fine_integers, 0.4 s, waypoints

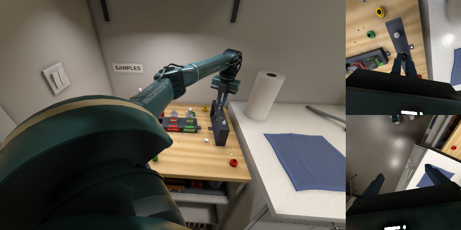R 401 -111 1240, 0 0 -100, 0 100 0, 110. L 571 481 1023, -1 0 -100, 44 -90 0, 12. Base. Head 60 38. Camera 73 75 1416, 40 68 -61, 87 -50 0
40149,-11116,123954,34,31413,19,11000,57079,48135,102327,-30595,-7027,74,1169,0,0,0,10465,6584

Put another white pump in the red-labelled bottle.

40163,-11121,123935,34,31410,22,11000,56381,48438,110462,-30590,-7035,79,889,-7,-2,1,10459,6584
